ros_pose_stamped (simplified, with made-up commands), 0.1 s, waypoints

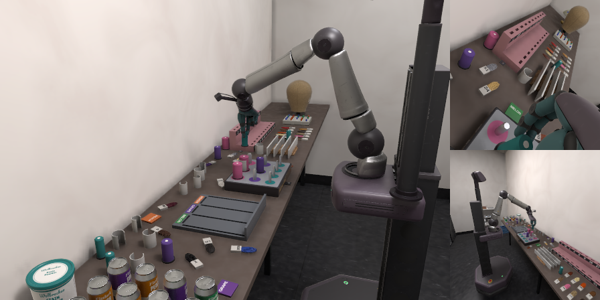R 534 -163 204, 0 0 -100, 9 -100 0, 18, tips 15 28 124, 23 61 125, 6 62 125, -10 41 57, -22 42 51. Base. Camera 104 1250 642, 33 -89 -33, -94 -34 -3
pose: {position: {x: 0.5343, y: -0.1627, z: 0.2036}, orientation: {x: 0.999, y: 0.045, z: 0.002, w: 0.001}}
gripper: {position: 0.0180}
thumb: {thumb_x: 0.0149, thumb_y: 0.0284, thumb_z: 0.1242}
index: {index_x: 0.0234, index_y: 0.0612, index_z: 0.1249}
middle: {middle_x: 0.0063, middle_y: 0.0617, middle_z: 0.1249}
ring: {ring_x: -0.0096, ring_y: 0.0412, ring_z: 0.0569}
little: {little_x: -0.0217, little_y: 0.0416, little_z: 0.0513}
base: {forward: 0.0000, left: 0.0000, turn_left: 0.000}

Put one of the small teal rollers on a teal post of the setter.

pose: {position: {x: 0.4334, y: -0.1775, z: 0.1936}, orientation: {x: 0.997, y: -0.071, z: -0.003, w: -0.002}}
gripper: {position: 0.0032}
thumb: {thumb_x: 0.0162, thumb_y: 0.0411, thumb_z: 0.1211}
index: {index_x: 0.0225, index_y: 0.0557, index_z: 0.1233}
middle: {middle_x: 0.0060, middle_y: 0.0560, middle_z: 0.1231}
ring: {ring_x: -0.0106, ring_y: 0.0426, ring_z: 0.0557}
little: {little_x: -0.0214, little_y: 0.0416, little_z: 0.0510}
base: {forward: 0.0003, left: -0.0003, turn_left: 0.000}
